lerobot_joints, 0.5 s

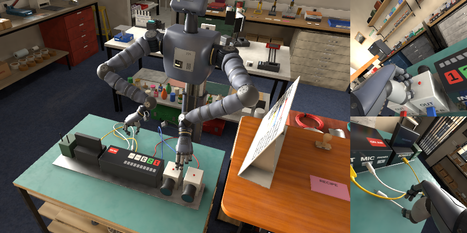R joints 67 30 -107 112 41 -105 149, 422 -160 57, 0 0 -100, 52 -85 0, 25, tips 15 27 124, 24 67 126, 7 68 125, -10 40 66, -21 40 60. L joints 86 35 -125 109 -163 82 -54, 567 206 119, 32 13 -94, -86 -38 -35, 14, tips 14 -33 124, 24 -62 125, 6 -62 126, -10 -40 66, -21 -39 60. Torso joints 792. Base. Camera 1264 497 979, -72 -34 -60, -45 89 4
{"right_j1.pos": 67.0, "right_j2.pos": 29.8, "right_j3.pos": -107.0, "right_j4.pos": 112.2, "right_j5.pos": 40.6, "right_j6.pos": -104.9, "right_j7.pos": 149.0, "right_grip.pos": 27, "right_thumb_x.pos": 15.1, "right_thumb_y.pos": 26.8, "right_thumb_z.pos": 124.0, "right_index_x.pos": 23.6, "right_index_y.pos": 67.0, "right_index_z.pos": 125.6, "right_middle_x.pos": 6.8, "right_middle_y.pos": 67.5, "right_middle_z.pos": 125.0, "right_ring_x.pos": -9.6, "right_ring_y.pos": 40.1, "right_ring_z.pos": 65.7, "right_little_x.pos": -20.9, "right_little_y.pos": 39.5, "right_little_z.pos": 59.5, "left_j1.pos": 86.0, "left_j2.pos": 35.4, "left_j3.pos": -125.0, "left_j4.pos": 108.8, "left_j5.pos": -163.2, "left_j6.pos": 81.6, "left_j7.pos": -54.5, "left_grip.pos": 15, "left_thumb_x.pos": 14.4, "left_thumb_y.pos": -32.8, "left_thumb_z.pos": 123.8, "left_index_x.pos": 23.9, "left_index_y.pos": -62.4, "left_index_z.pos": 125.0, "left_middle_x.pos": 6.1, "left_middle_y.pos": -62.0, "left_middle_z.pos": 125.6, "left_ring_x.pos": -9.7, "left_ring_y.pos": -40.2, "left_ring_z.pos": 66.1, "left_little_x.pos": -21.3, "left_little_y.pos": -39.2, "left_little_z.pos": 59.5, "t1.pos": 792.4, "forward.pos": 0.0, "left.pos": 0.0, "turn_left.pos": 0.0}

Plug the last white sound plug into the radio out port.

{"right_j1.pos": 64.1, "right_j2.pos": 27.8, "right_j3.pos": -109.7, "right_j4.pos": 106.3, "right_j5.pos": 37.4, "right_j6.pos": -99.9, "right_j7.pos": 149.8, "right_grip.pos": 27, "right_thumb_x.pos": 14.4, "right_thumb_y.pos": 26.7, "right_thumb_z.pos": 124.4, "right_index_x.pos": 23.6, "right_index_y.pos": 66.9, "right_index_z.pos": 125.6, "right_middle_x.pos": 6.9, "right_middle_y.pos": 67.4, "right_middle_z.pos": 125.0, "right_ring_x.pos": -9.7, "right_ring_y.pos": 40.8, "right_ring_z.pos": 64.9, "right_little_x.pos": -21.1, "right_little_y.pos": 39.6, "right_little_z.pos": 59.3, "left_j1.pos": 84.9, "left_j2.pos": 34.9, "left_j3.pos": -125.5, "left_j4.pos": 107.5, "left_j5.pos": -163.6, "left_j6.pos": 80.9, "left_j7.pos": -54.1, "left_grip.pos": 36, "left_thumb_x.pos": 16.5, "left_thumb_y.pos": -12.7, "left_thumb_z.pos": 126.8, "left_index_x.pos": 23.7, "left_index_y.pos": -62.5, "left_index_z.pos": 125.5, "left_middle_x.pos": 6.1, "left_middle_y.pos": -62.2, "left_middle_z.pos": 125.7, "left_ring_x.pos": -9.7, "left_ring_y.pos": -40.2, "left_ring_z.pos": 66.1, "left_little_x.pos": -21.2, "left_little_y.pos": -39.2, "left_little_z.pos": 59.7, "t1.pos": 792.2, "forward.pos": 0.1, "left.pos": 0.0, "turn_left.pos": 0.0}
